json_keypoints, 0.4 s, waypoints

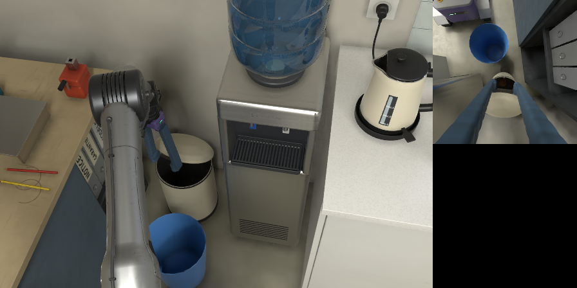R 844 289 511, 4 0 -100, 26 96 2, 69. Camera -61 -232 2027, 55 18 -82, 22 -97 -7
{"arm": {"points": [838.3, 288.6, 631.3, 832.0, 246.0, 510.7, 855.4, 332.3, 512.1]}}

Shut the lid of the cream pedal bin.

{"arm": {"points": [806.0, 299.5, 553.4, 799.2, 262.8, 432.9, 818.9, 337.8, 433.9]}}
